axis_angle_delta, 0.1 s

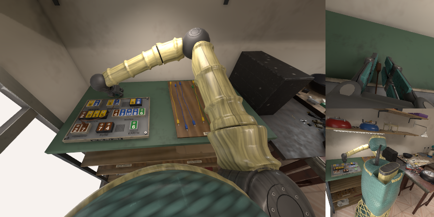R 815 20 49, 59 -27 -76, -41 -91 0, 22. Base. Head -22 46. Camera 125 -32 527, 64 -26 -72, -38 -93 0

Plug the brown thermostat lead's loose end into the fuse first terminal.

position: -0.1 -0.3 -1.4; rotation: -0.09 -0.22 0.97 2.1
base: 0.0 0.0 0.0
head: 0.2 0.0
